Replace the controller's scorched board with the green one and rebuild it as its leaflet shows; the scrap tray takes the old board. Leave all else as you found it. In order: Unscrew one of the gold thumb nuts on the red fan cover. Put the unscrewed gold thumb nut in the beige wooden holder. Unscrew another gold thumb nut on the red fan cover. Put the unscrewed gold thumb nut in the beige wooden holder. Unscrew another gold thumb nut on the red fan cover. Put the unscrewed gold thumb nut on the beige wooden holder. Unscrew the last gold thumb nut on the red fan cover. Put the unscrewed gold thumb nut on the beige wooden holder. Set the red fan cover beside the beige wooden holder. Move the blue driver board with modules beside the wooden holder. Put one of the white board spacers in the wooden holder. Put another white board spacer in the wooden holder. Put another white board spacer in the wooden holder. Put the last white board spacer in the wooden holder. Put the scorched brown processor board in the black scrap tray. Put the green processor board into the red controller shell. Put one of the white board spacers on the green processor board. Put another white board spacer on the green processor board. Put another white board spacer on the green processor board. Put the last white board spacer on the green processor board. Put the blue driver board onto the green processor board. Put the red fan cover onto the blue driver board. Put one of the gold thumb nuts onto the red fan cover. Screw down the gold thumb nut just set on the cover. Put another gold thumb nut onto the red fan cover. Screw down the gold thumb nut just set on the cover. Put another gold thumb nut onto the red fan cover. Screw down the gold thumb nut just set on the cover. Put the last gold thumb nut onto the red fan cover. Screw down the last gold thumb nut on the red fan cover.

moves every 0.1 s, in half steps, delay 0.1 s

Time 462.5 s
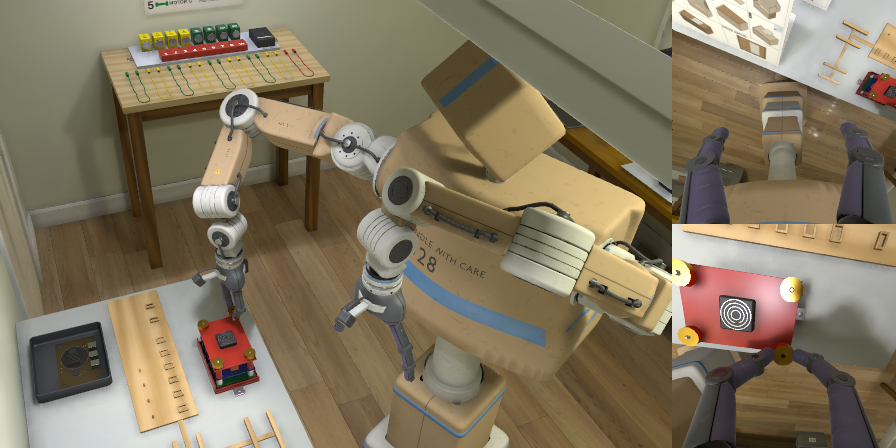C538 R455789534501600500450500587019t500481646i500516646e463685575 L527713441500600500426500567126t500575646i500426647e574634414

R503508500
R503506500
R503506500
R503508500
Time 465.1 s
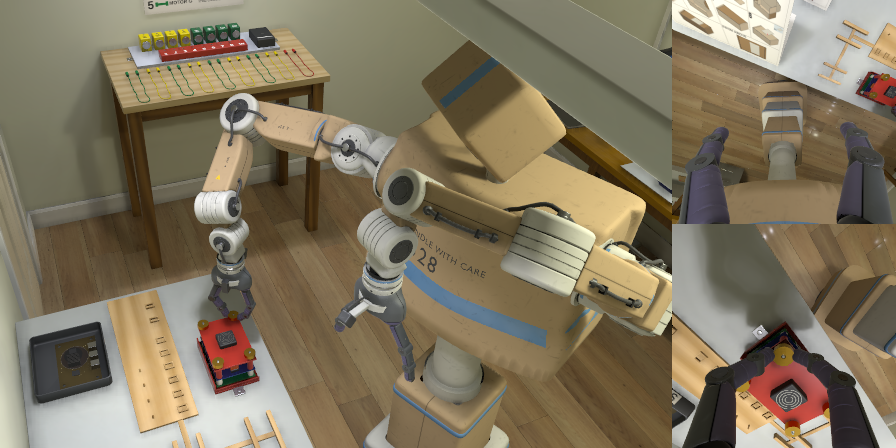C538 R455793534499600500589500454019t500482646i500517647e463688575 L527713441500600500426500567126t500575646i500426647e574634414

R503498503500606500500
R503498503500608500500
R503498503500608500500
R504498502500608500500
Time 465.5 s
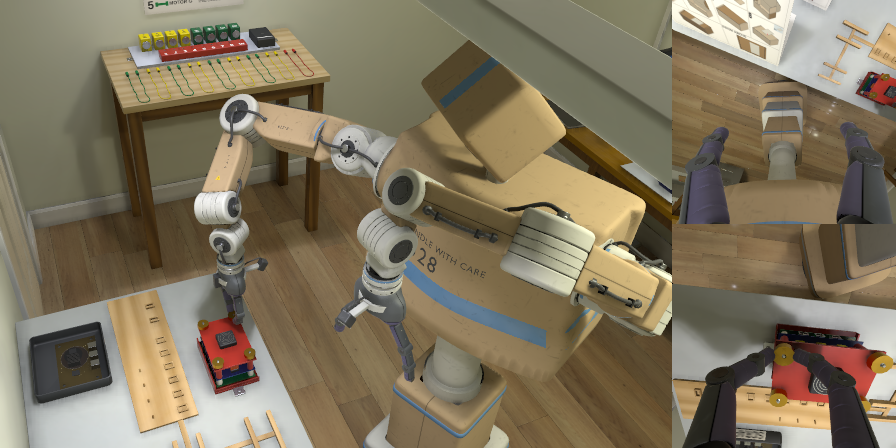C538 R455793534499600500528500404019t500482646i500517647e463688575 L527713441500600500426500567126t500575646i500426647e574634414

R504498502500606500500
R504498502500608500500
R504498502502608499500
R504498502502608499500
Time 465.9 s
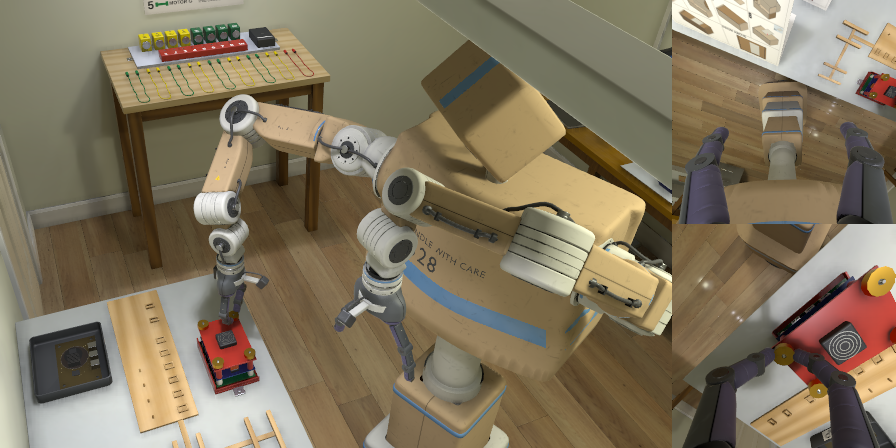C538 R455793534500600501449500414019t500482646i500517647e463688575 L527713441500600500426500567126t500575646i500426647e574634414

R504498502500606500500
R504498502500608500500
R504498502500606500500
R504498502500598500500
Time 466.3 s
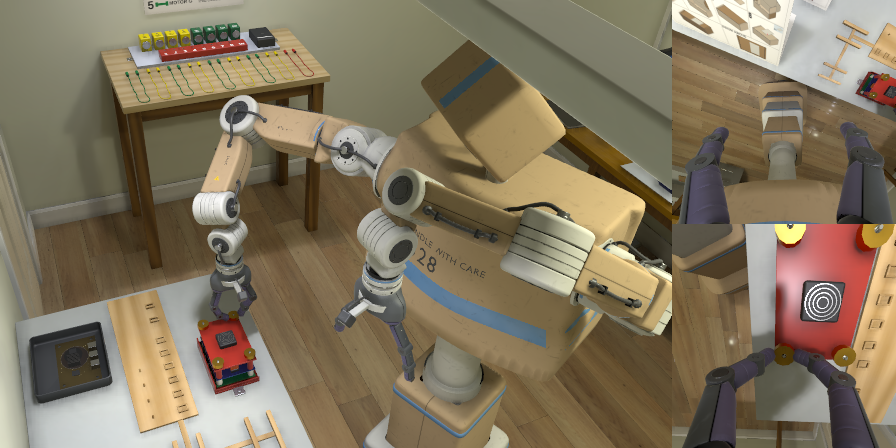C538 R455793534501600500403501477019t500482646i500517647e463689575 L527713441500600500426500567126t500575646i500426647e574634414

R504498502500562500500
R504498502500520500500
hold
hold
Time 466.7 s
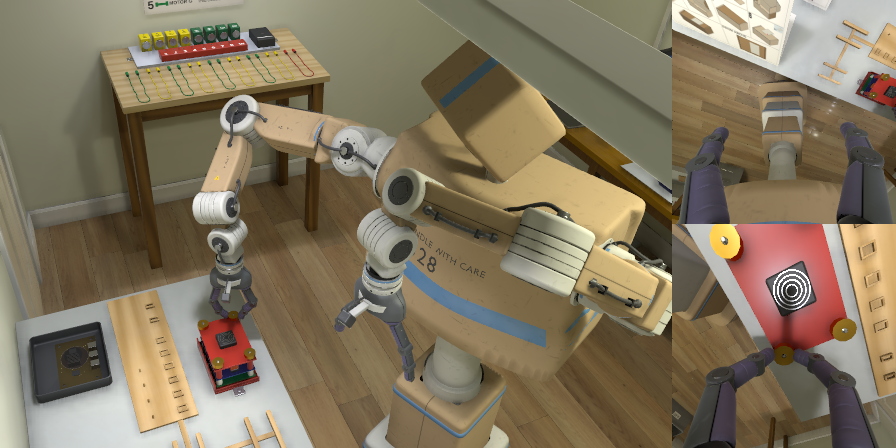C538 R455793534501600500400501505019t500482646i500517647e463689575 L527713441500600500426500567126t500575646i500426647e574634414

R504498502500496500500t500505498i500491497
R504498502500486500500t500499500i500499500
R504498502500452500500t500498500i500502500
R503498500500414500500t500496500i500504500
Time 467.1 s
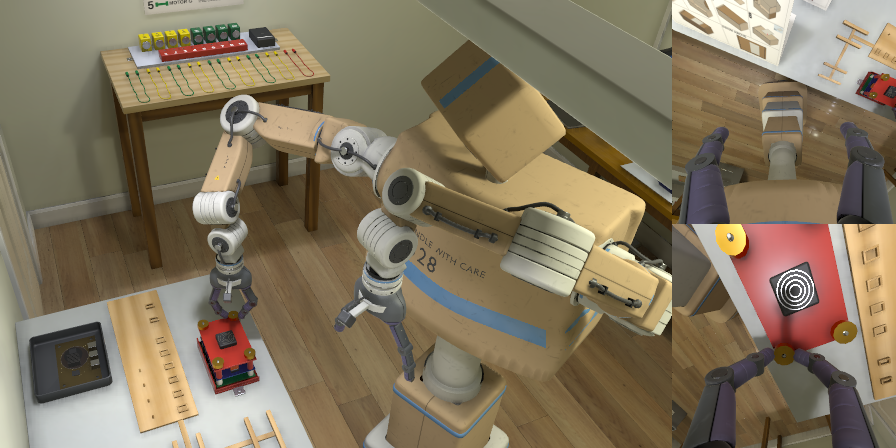C538 R455793534501600500401501488022t500480646i500519647e463688575 L527713441500600500426500567126t500575646i500426647e574634414

R504496499500398500500t500496500i500504500
R503496497500396500500
R502496499500396500500t500499500
R502496499500396500500i500502500
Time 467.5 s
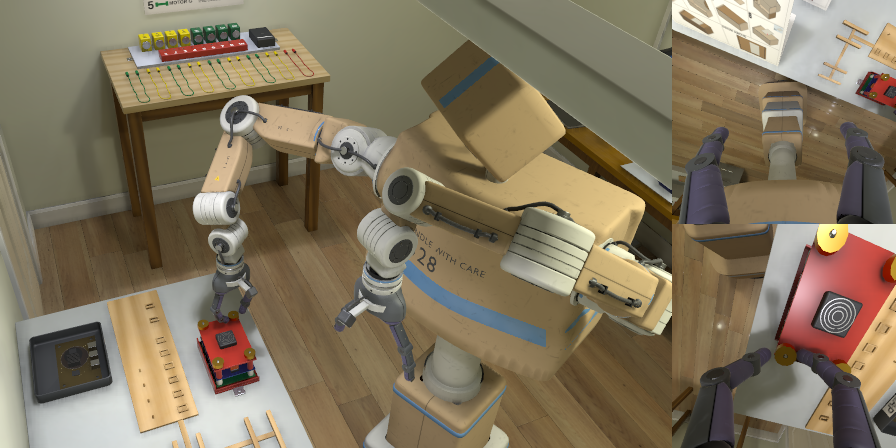C538 R455793534501600501438501422029t500477646i500523647e463689575 L527713441500600500426500567126t500575646i500426647e574634414

R503496500498396501500i500501499
R503496500498396501500t500499500
R501496502501396502500
R503496500501396502500
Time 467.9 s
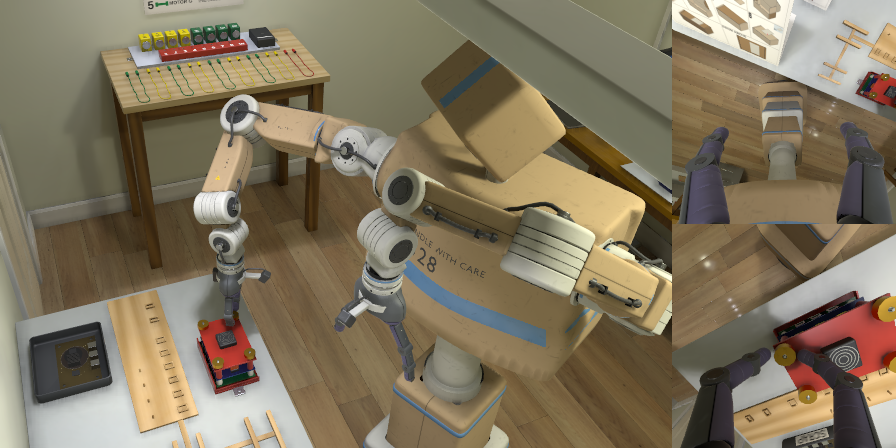C538 R455793534500600501511501401031t500476646i500523646e463688575 L527713441500600500426500567126t500575646i500426647e574634414

R503496497500394500500
R503498500500396500500
R503498500500398500500
R503496500500398500500
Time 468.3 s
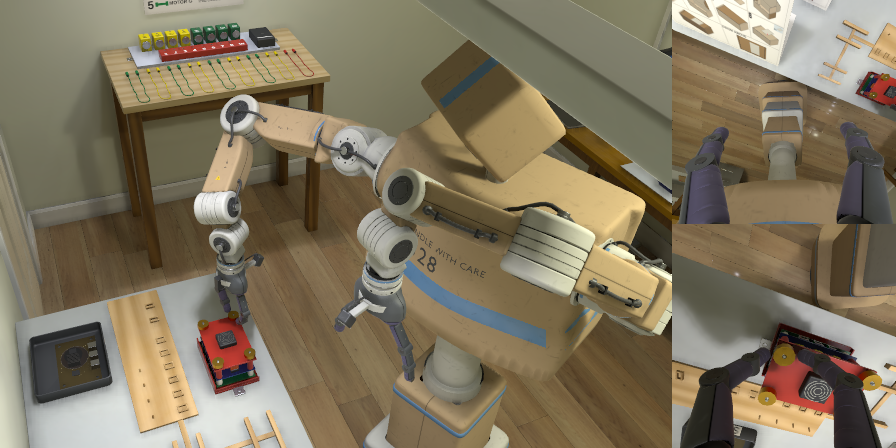C538 R455793534499600500579500439031t500476646i500524646e463688575 L527713441500600500426500567126t500575646i500426647e574634414

R503496500500398500500
R503496500500396500500
R503496500500394500500
R503496500498396501500
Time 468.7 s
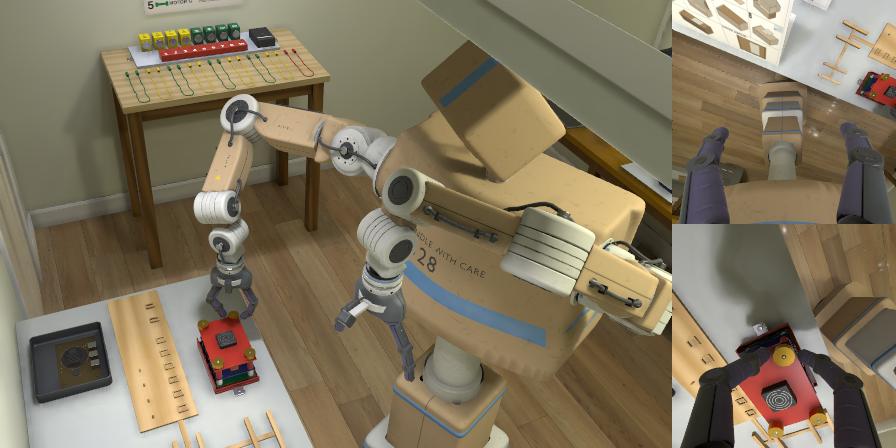C538 R455793534500600500599500513031t500476646i500524646e463688575 L527713441500600500426500567126t500575646i500426647e574634414

R503496500498396501500
R503496500500398500500
R502496499500398500500
R502498499500394500500
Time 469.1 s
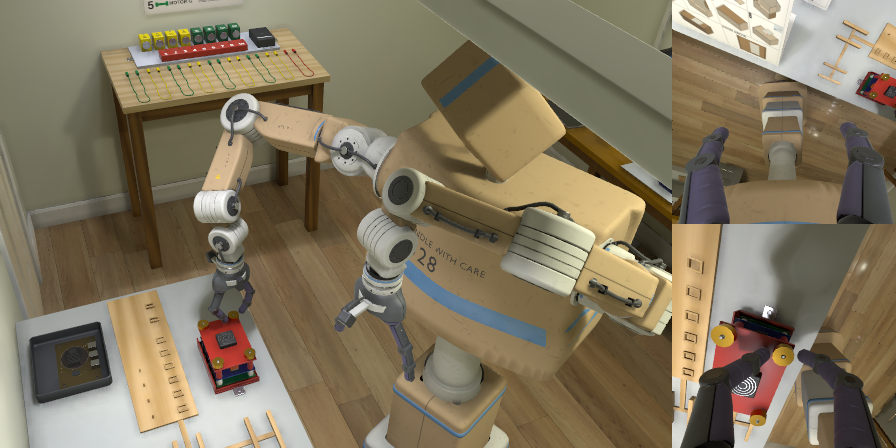C538 R455792534500600499561500579031t500476646i500524646e463688575 L527713441500600500426500567126t500575646i500426647e574634414

R503498500500396500500
R503496500500396500500
R503496500498396501500
R503496500498396501500
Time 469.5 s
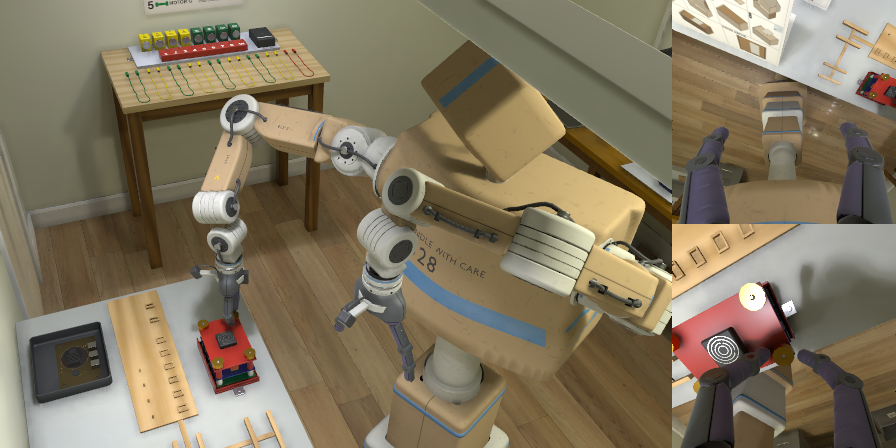C538 R455793534501600499485501599031t500476646i500524646e463688575 L527713441500600500426500567126t500575646i500426647e574634414

R503496500500398500500
R503496500500402500500
R503498500500438500500
hold
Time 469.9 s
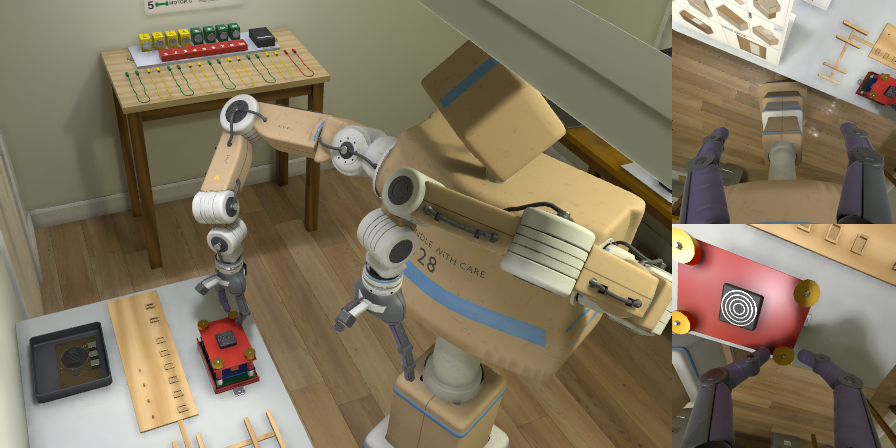C538 R455793534501600500429501570031t500476646i500524646e463688575 L527713441500600500426500567126t500575646i500426647e574634414

R503496500
hold
Rt500504500i500496500
hold
Rt500504500
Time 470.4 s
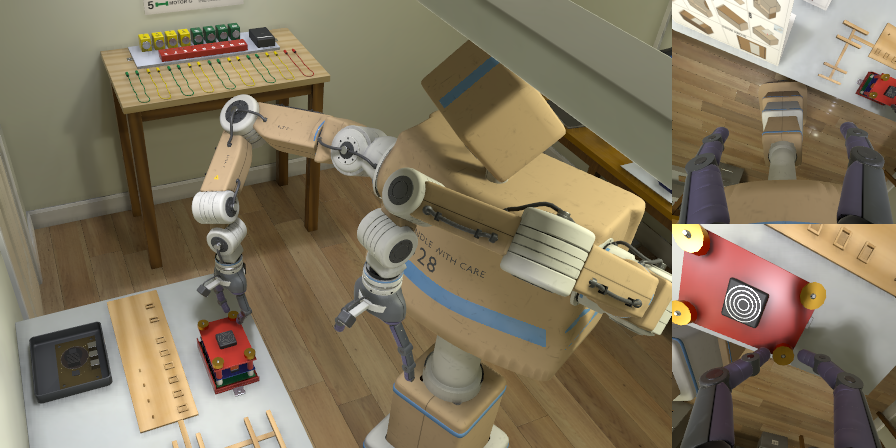C538 R455792534501600500428501570028t500478646i500522646e463688575 L527713441500600500426500567126t500575646i500426647e574634414

Rt500504500i500496500
Rt500499500i500496500
Rt500499500i500496500
Rt500502500i500499500
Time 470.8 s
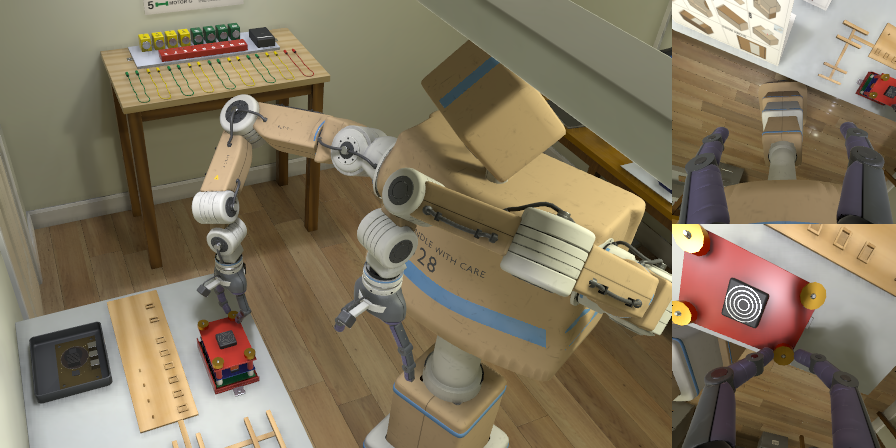C538 R455792534501600500428501570022t500479646i500518647e463688575 L527713441500600500426500567126t500575646i500426647e574634414

Rt500507498i500493497
Rt500511497i500487495
Rt500512496i500485494
R503496500500506500500i500485494
R503496500500542500500
R503496500501582502500
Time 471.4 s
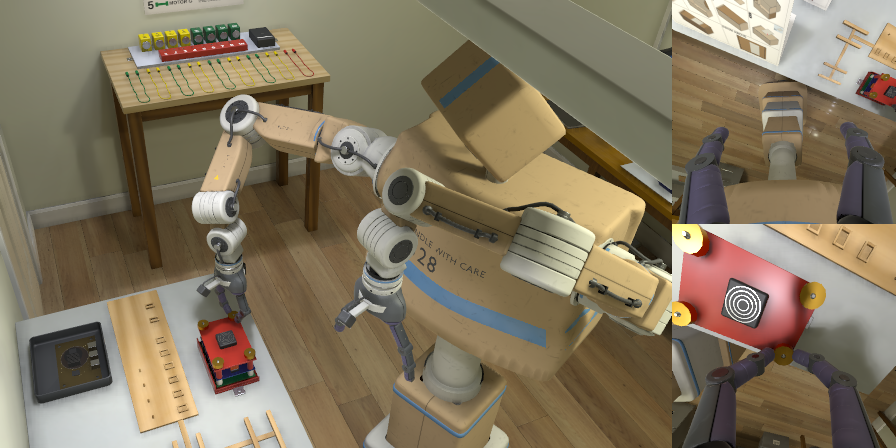C538 R455792534501600500432501574019t500482646i500517646e463688575 L527713441500600500426500567126t500575646i500426647e574634414

R503496500501600502500
R503496500500604500500
R503496500498602501500
R503496500500604500500
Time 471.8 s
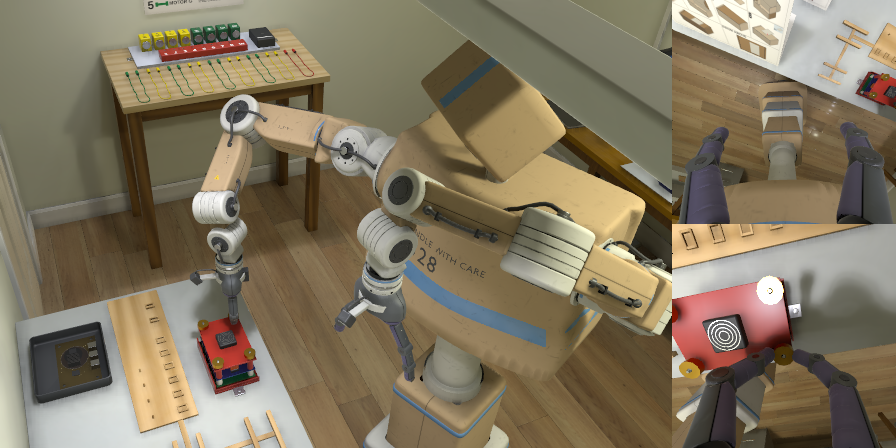C538 R455793534501600499500501600019t500482646i500517646e463688575 L527713441500600500426500567126t500575646i500426647e574634414

R503496500500604500500
R503496500501604502500
R503496500501602502500
R503496500500604500500
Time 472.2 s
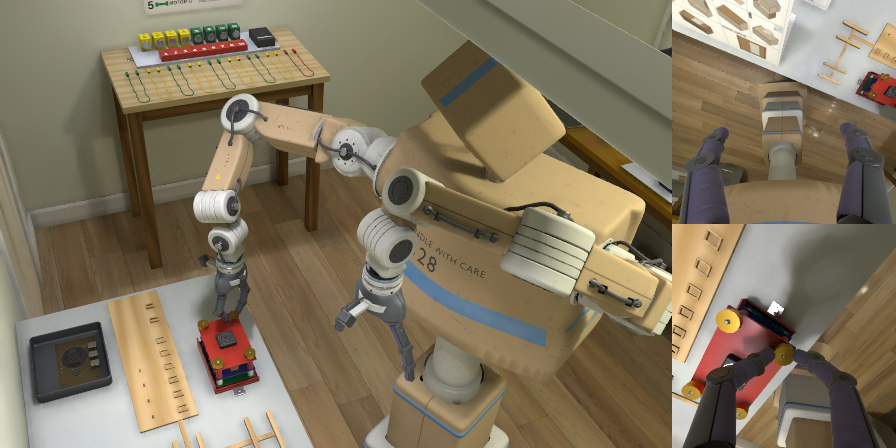C538 R455793534500600499571500571019t500482646i500517646e463688575 L527713441500600500426500567126t500575646i500426647e574634414

R502496499500602500500
R502496499500602500500
R503496500500602500500e496496495
R503496500500602500500
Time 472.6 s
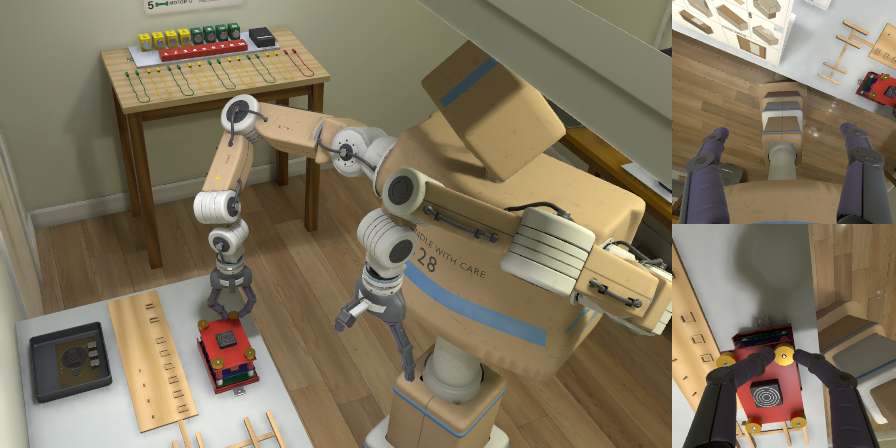C538 R455793534500600499600500500019t500482646i500517646e463688575 L527713441500600500426500567126t500575646i500426647e574634414

R502496499500604500500
R503496500500602500500
R503496500501604502500
R501496502501604502500
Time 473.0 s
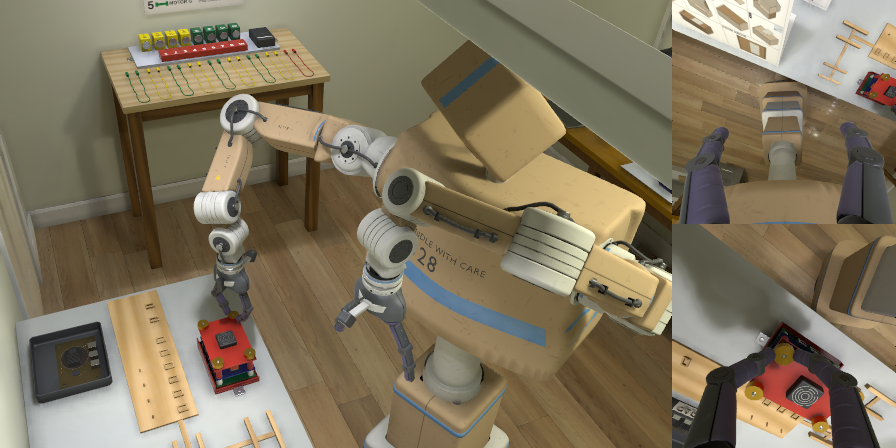C538 R455793534500600500571500430019t500482646i500518646e463688575 L527713441500600500426500567126t500575646i500426647e574634414

R501496502500602500500
R501496502500602500500
R501496502500602500500
R501496502500604500500
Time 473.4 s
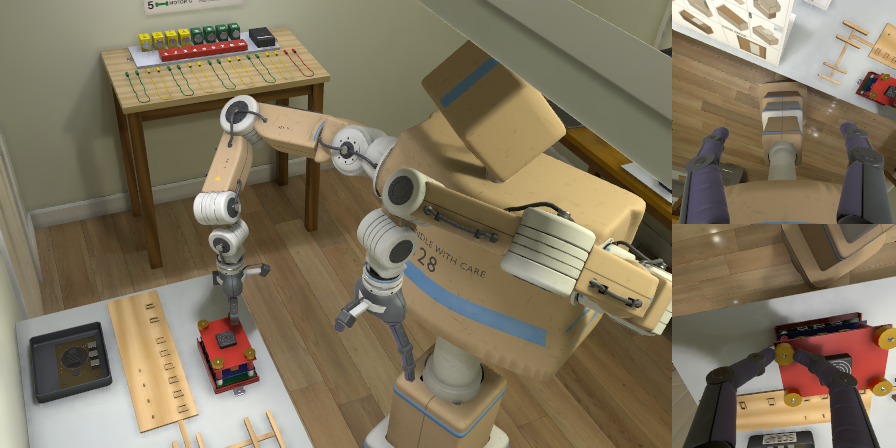C538 R455793534500600501501501400019t500482646i500518646e463689575 L527713441500600500426500567126t500575646i500426647e574634414

R501496502500602500500
R501496502500604500500
R501496502501602502500
R501496502501602502500
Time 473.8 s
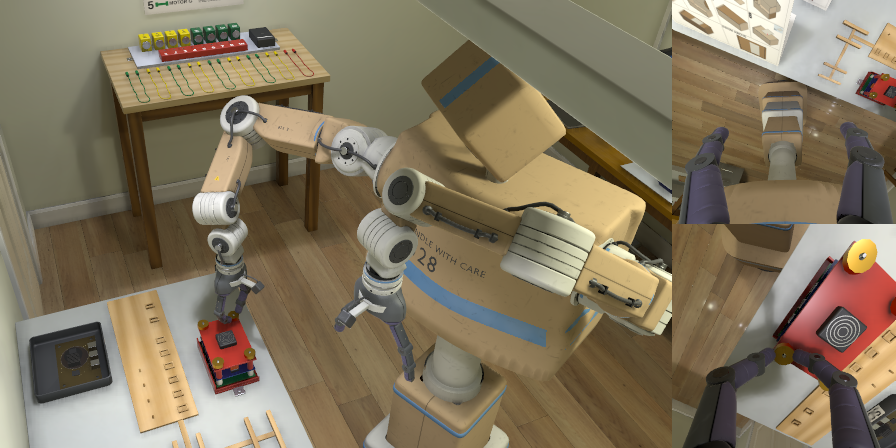C538 R455793534501600501431501428019t500482646i500517646e463689575 L527713441500600500426500567126t500575646i500426647e574634414

R501496502500604500500
R501496502500596500500
R501496502500560500500
hold
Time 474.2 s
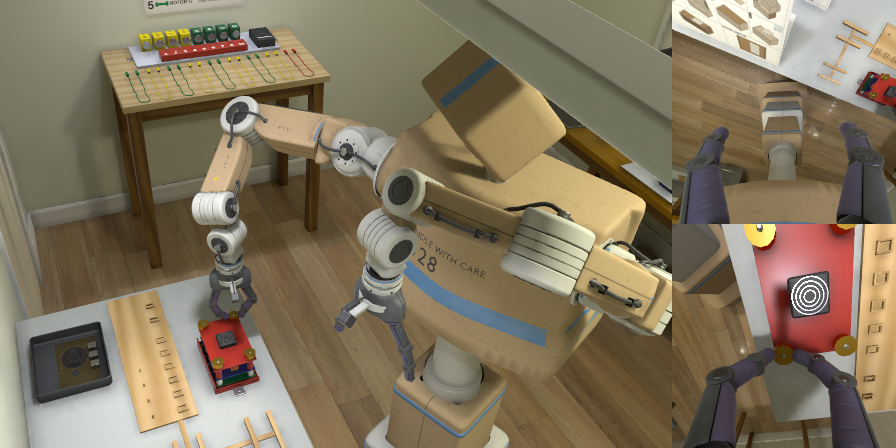C538 R455793534501600500400501492019t500482646i500517646e463689575 L527713441500600500426500567126t500575646i500426647e574634414

hold
hold
R503496500501496502500t500506498i500492498
R503494500501486502500t500500501i500499500
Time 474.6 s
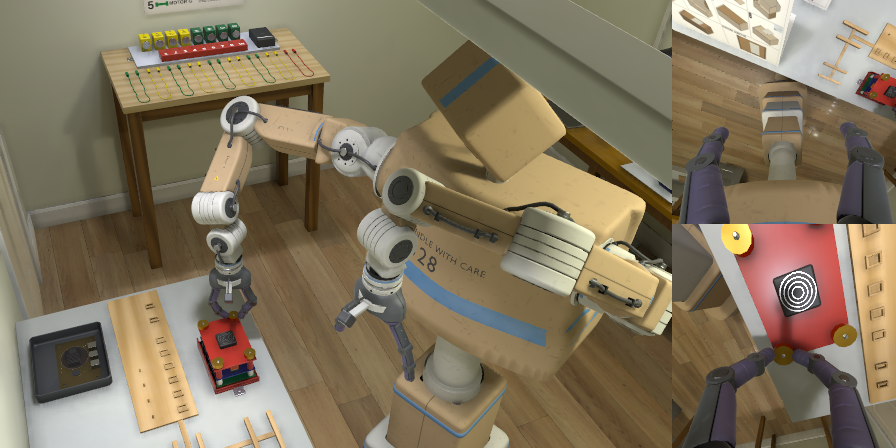C538 R455793533501600501400501495019t500481646i500517646e463689575 L527713441500600500426500567126t500575646i500426647e574634414

R503494500500450500500t500498500i500502500
R504496502500416500500t500496500i500504500
R504498502500400500500t500497499
R503498500500398500500
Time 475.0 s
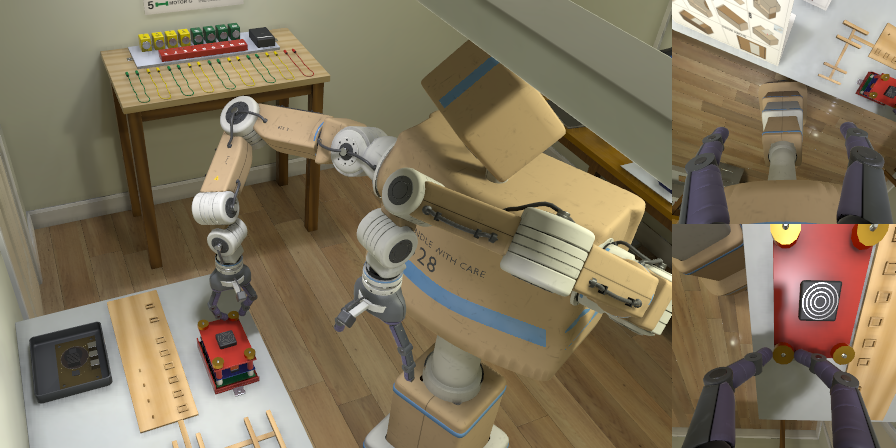C538 R455792534500600501417501444027t500477646i500521646e463689575 L527713441500600500426500567126t500575646i500426647e574634414

R503496500500396500500
R503496500500398500500t500499500i500502500
R503496500500398500500
R503496500500396500500
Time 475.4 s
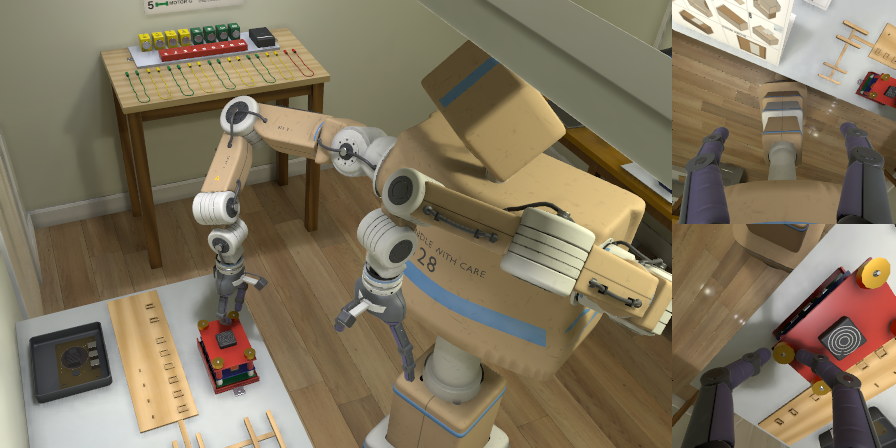C538 R455792534500600501479501402030t500476646i500522646e463689575 L527713441500600500426500567126t500575646i500426647e574634414

R503496500500396500500
R503498500500398500500
R503498500500400500500
R503496500500398500500
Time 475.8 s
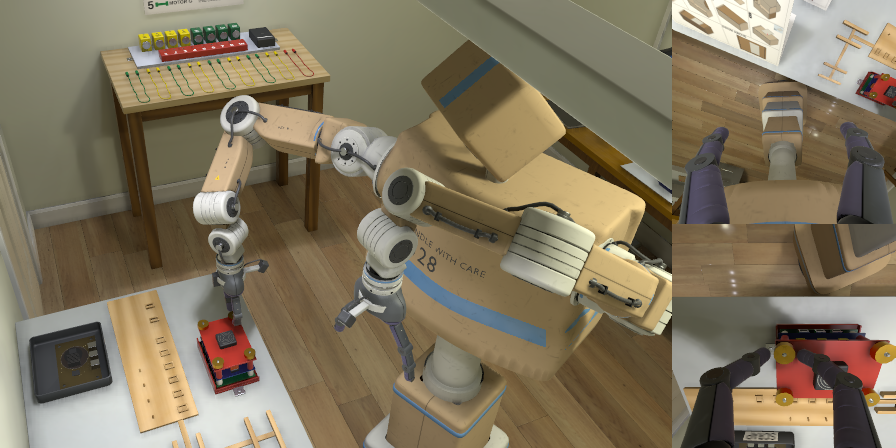C538 R455792534500600500555501416030t500476646i500523646e463689575 L527713441500600500426500567126t500575646i500426647e574634414

R503496500500398500500
R503496500500396500500
R503496500500400500500
R503498500500398500500
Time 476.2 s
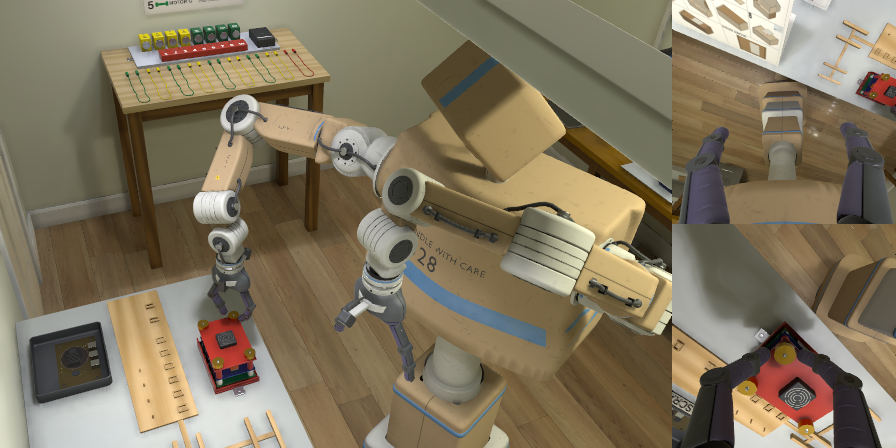C538 R455792534500600500598500479030t500476646i500523646e463688575 L527713441500600500426500567126t500575646i500426647e574634414

R503498500498398501500
R503496500498398501500
R504496502500398500500
R504496499500400500500
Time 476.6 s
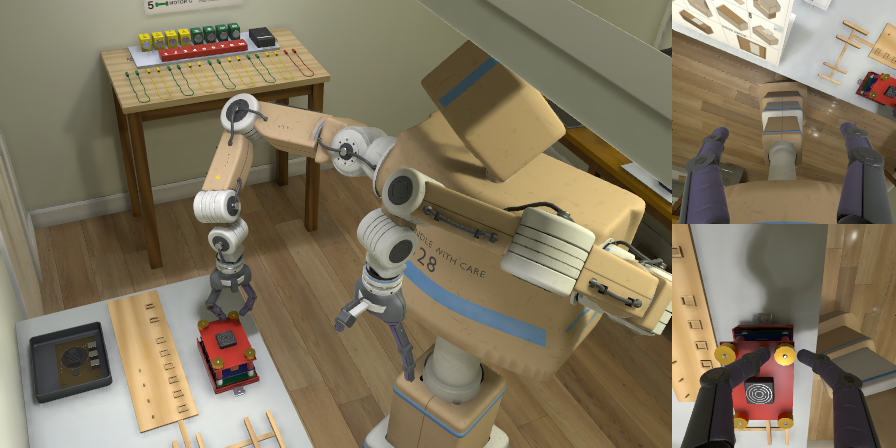C538 R455792534500600499585500553030t500476646i500523646e463688576 L527713441500600500426500567126t500575646i500426647e574634414

R504498499500400500500
R503498500500398500500
R503496500500398500500
R503496500500398500500
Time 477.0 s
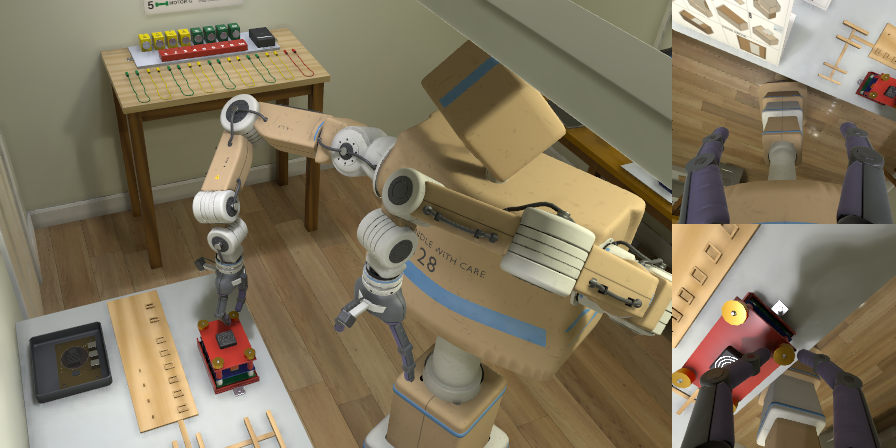C538 R455792534501600500523500597030t500476646i500523646e463688575 L527713441500600500426500567126t500575646i500426647e574634414

R503496500500398500500
R503496500498400501500
R503496500498398501500
R504498502500406500500
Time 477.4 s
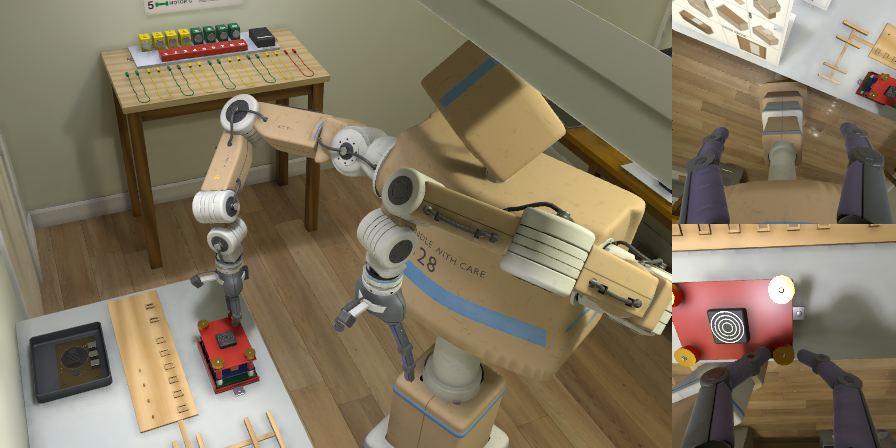C538 R455792534501600500449501586030t500476646i500523646e463688575 L527713441500600500426500567126t500575646i500426647e574634414

R503498500500440500500
hold
hold
R503496500500500500500
